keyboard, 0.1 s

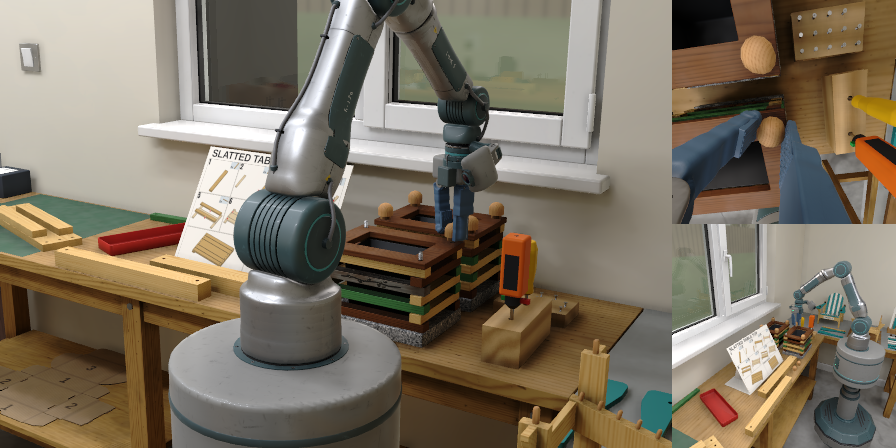R 237 460 1604, 0 100 -1, 55 -1 -84, 29. Base. Camera 647, 0 27 96, 100 0 0

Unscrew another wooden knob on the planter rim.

> z14
